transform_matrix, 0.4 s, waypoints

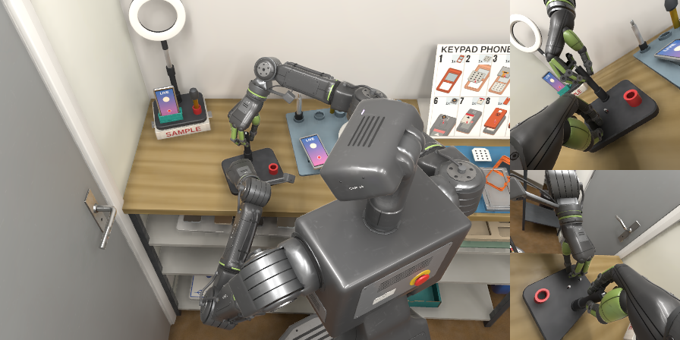R 562 29 111, 0 1 -100, -27 96 1, 11, tips 15 34 124, 24 58 125, 6 63 125, -10 40 64, -21 39 58. L 482 81 32, 29 -4 -95, -95 13 -30, 3, tips 16 -39 123, 24 -56 125, 6 -56 125, -10 -40 66, -22 -39 60. Base. Camera -313 385 1148, 57 -24 -78, -45 -89 -5
right matrix: -0.963 -0.269 -0.005 0.562 -0.269 0.963 0.007 0.029 0.002 0.008 -1.000 0.111; gripper: 0.011; thumb: 0.015 0.034 0.124; index: 0.024 0.058 0.125; middle: 0.006 0.063 0.125; ring: -0.010 0.040 0.064; little: -0.021 0.039 0.058
left matrix: -0.132 -0.946 0.295 0.482 -0.991 0.126 -0.039 0.081 -0.001 -0.297 -0.955 0.032; gripper: 0.003; thumb: 0.016 -0.039 0.123; index: 0.024 -0.056 0.125; middle: 0.006 -0.056 0.125; ring: -0.010 -0.040 0.066; little: -0.022 -0.039 0.060
base: 0.000 0.000 0.000

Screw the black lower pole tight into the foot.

right matrix: -0.990 -0.141 -0.003 0.563 -0.141 0.990 0.007 0.029 0.002 0.007 -1.000 0.110; gripper: 0.000; thumb: 0.016 0.049 0.118; index: 0.022 0.050 0.122; middle: 0.005 0.055 0.122; ring: -0.010 0.040 0.059; little: -0.020 0.039 0.054
left matrix: -0.131 -0.952 0.276 0.480 -0.991 0.128 -0.031 0.080 -0.006 -0.278 -0.961 0.015; gripper: 0.025; thumb: 0.018 -0.017 0.127; little: -0.021 -0.039 0.060
